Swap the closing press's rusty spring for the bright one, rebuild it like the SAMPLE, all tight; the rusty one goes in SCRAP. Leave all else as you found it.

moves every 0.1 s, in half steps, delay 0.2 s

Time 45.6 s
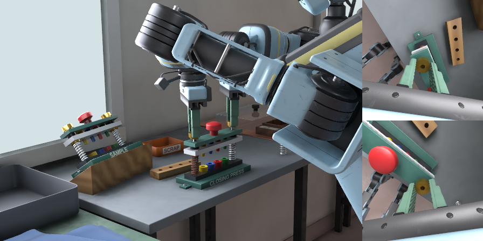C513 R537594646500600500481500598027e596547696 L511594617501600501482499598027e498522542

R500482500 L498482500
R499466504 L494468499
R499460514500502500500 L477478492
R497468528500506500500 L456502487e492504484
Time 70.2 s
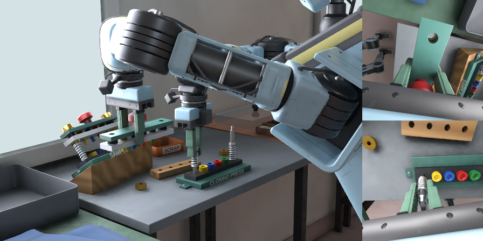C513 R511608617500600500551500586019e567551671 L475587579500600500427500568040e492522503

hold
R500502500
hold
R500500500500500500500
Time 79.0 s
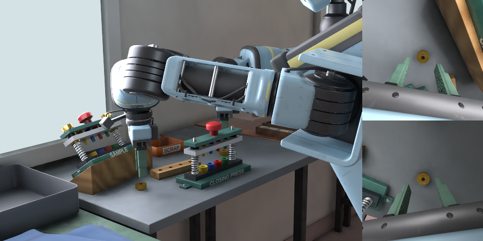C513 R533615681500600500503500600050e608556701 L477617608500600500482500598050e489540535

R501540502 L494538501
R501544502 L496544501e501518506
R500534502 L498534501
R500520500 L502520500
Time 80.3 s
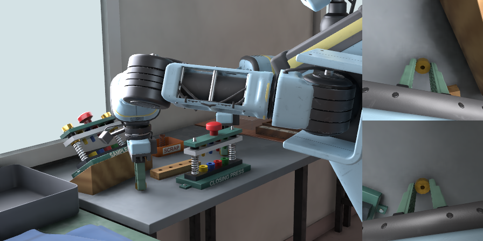C513 R533624681500600500503500600027e607559700 L476626609500600500481500598027e489545536

L502500499
hold
R500496500
R500480498
R501458496 L500496500
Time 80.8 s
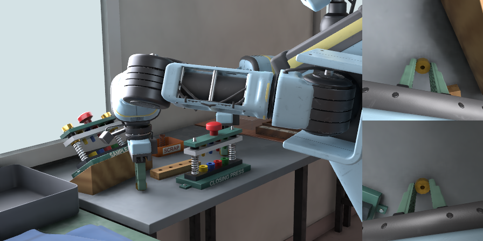C513 R533624681500600499503501600027e607559700 L476626608500600500481500598027e489545536

R502442484500496500500 L502478500
R504432468500494500500 L506458501
R505432454500492500500 L519444505
R504432448500492500500e492486498 L537438509e506458499
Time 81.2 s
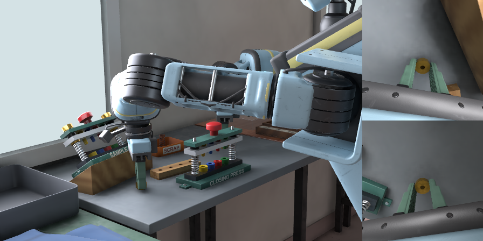C513 R534615678500600500501500600027e608555701 L476623608500600500481500598027e489543535

R505434446500490500500e483468494 L550436514500502500500
R507434444498490500500e481456491 L558438514
R505432444500490500500 L560438514
R505434444500490500500 L558438516
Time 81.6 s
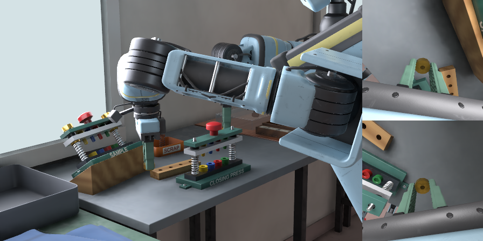C513 R535602669500600500495500600027e606551700 L483611610500600501482499598027e490536535

R505436444498490500500 L560442514
R505436446498490500500 L560440516
R507450444500490500500 L560440514
R506474448500492500500 L558446514
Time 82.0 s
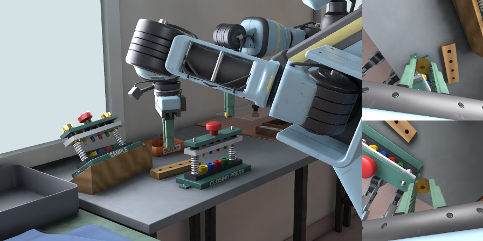C513 R536587657500600500488500599027e601543698 L496598614500600501482499598027e493527537

R504518466 L549474512
R501554488500498500500 L535506510e511492515
R500558500e503522505 L517526506
R500538500 L505528503
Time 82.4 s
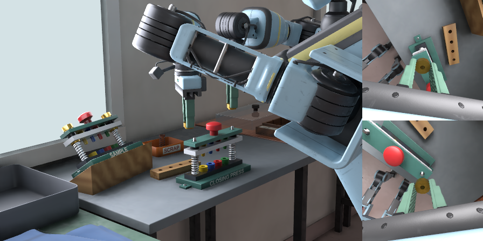C513 R537584646500600500482500598027e596543695 L509588617500600501482499598027e497521541

R500514500 L500514500
R500506500 L500506498
hold
hold
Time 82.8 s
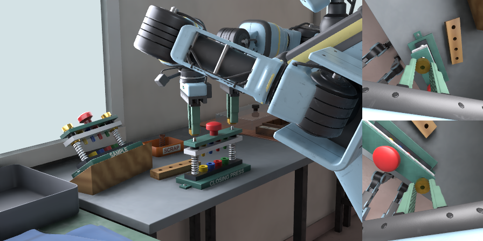C513 R537591646500600500482500598027e597544696 L511592617500600501482499598027e497523542

hold
R498502500 L498502501
R498504500 L498504501
R500506500 L498508500
R500508500 L500510500
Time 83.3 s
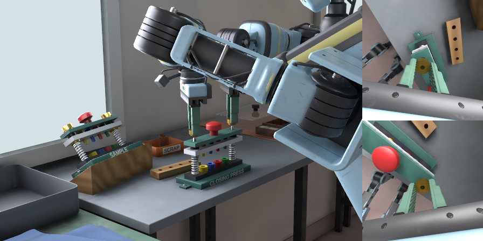C513 R537592646500600500482500598027e596544696 L511593617500600501482499598027e497523542

R500510498 L500510500
R500512498 L500510500
L500508500
hold
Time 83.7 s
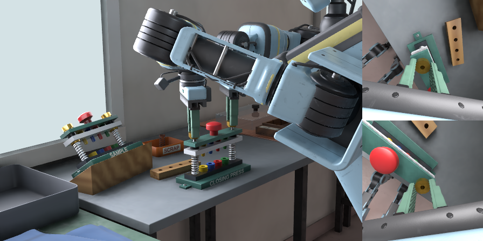C513 R537594646500600500482500598027e596546696 L511595617500600501482500598027e496524542

hold
R498504500498514500500 L498502500500514500500
R498504500498532500500 L498502500500534500500
R498504500500566498500 L498502500500566500500e496512501
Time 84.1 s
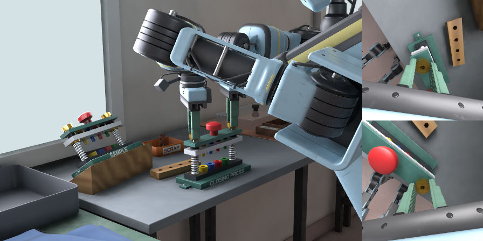C513 R537594646500600500485500599027e596546696 L511595617500600501486500599027e496525542

R498504500499596498500 L498502500502594500500
R498504500499610498500e502492500 L498502500502608500500e494518501
R498504500499612498500 L498502500502612500500
R498504500499612498500 L498502500502612500500e493516494
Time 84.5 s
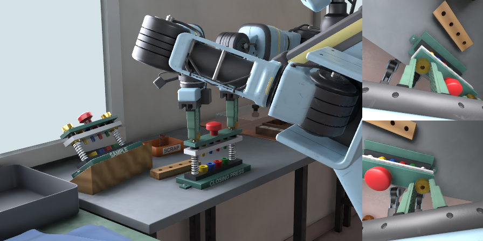C513 R537594646500600500537500593027e596545696 L511595617500600500537500593027e495527542

R498504500499614498500 L498502500502612500500
R498504500498614500500e504490501 L498502500502610499500e493520496
R500504500499612498500 L498502500502610499500
R500502500499612498500 L498502500502612499500e495516497
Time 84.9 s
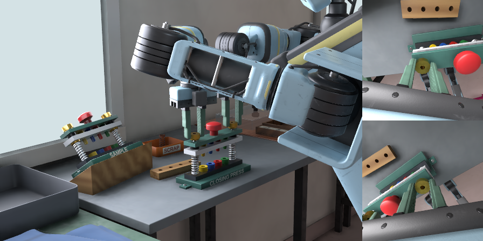C513 R537594646500600500597500525027e597543696 L511595618500600500597500525027e494532542

R500502500499612498500 L496502499502612499500
R500502500499612498500e500490498 L496502499502612500500e496514499
R500502500499612498500 L496502499502612500500
R500502500499612498500 L496502499502612500500e497512497
